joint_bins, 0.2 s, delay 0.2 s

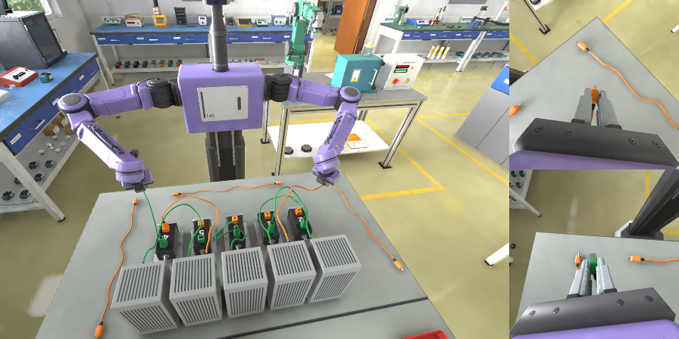R joints 91 78 71 120 -36 -131 76, 305 -355 121, -52 -15 -84, -26 97 -1, 15. L joints 80 73 82 112 -56 -130 35, 380 402 101, -32 36 -88, 79 61 -3, 15. Torso joints 802. Base. Camera 1016 -43 787, -73 15 -66, 18 98 2

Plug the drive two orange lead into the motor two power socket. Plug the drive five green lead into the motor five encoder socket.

137 116 146 125 127 138 139 0 135 132 134 139 135 134 129 0 127 128 128 128
